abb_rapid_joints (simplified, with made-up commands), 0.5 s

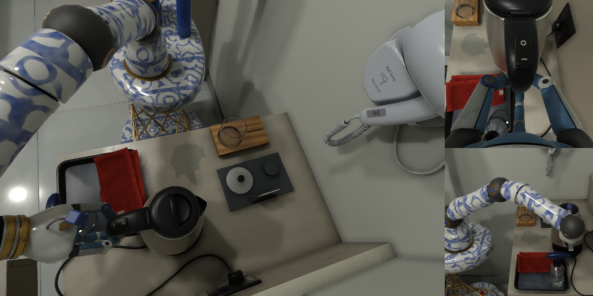R joints 15 51 -32 55 62 106 -9, 602 -115 167, 8 70 -70, 88 -39 -28, 17, tips 0 -6 145, 3 3 145, -32 21 144. Torso joints 468. Base. Camera 659 7 673, -33 23 -92, 26 96 14
MoveAbsJ [14.9,50.5,-31.7,55.1,61.8,105.7,-8.7], v10, fine, tool0;
g_MoveTo 16.8;
Set_thumb [0.0,-6.0,145.2];
Set_index [3.5,3.4,144.8];
Set_middle [-32.4,20.7,144.5];
Set_torso [468.3];
Set_base [0.0,0.0,0.0];

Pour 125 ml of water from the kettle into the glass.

MoveAbsJ [11.2,44.5,-33.5,63.9,58.4,103.3,-11.2], v80, fine, tool0;
g_MoveTo 22.3;
Set_thumb [0.0,23.0,123.2];
Set_index [-22.1,-21.4,116.6];
Set_middle [-4.4,-0.3,132.5];
Set_base [0.0,-0.1,0.0];
